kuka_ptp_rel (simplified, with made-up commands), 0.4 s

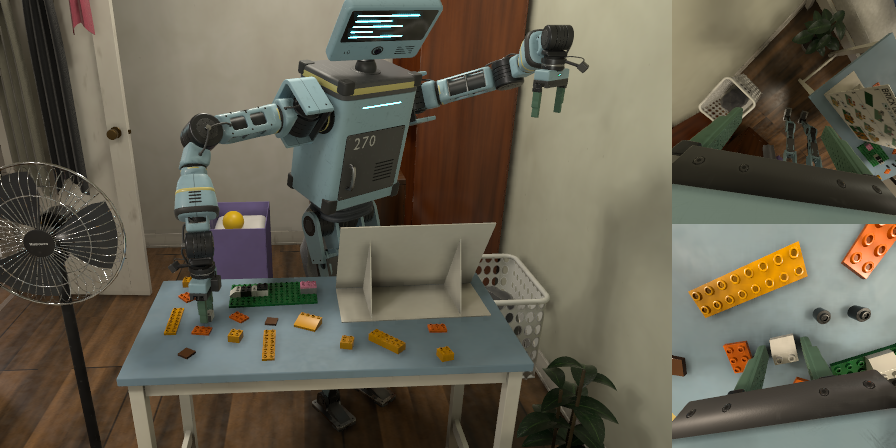R joints 60 95 -107 80 112 -34 -74, 161 -691 18, 0 0 -100, -74 68 0, 46. L joints 122 35 -81 68 98 -115 36, 530 281 513, 0 0 -100, 0 -100 0, 110. Torso joints 500. Base. Camera 1421 -1270 828, -71 59 -38, 64 77 0

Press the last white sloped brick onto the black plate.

R: PTP_REL {A1 -0.01, A2 -0.04, A3 -0.01, A4 -0.05, A5 0.06, A6 0.00, A7 -0.07}
R: GRIP(0.4)
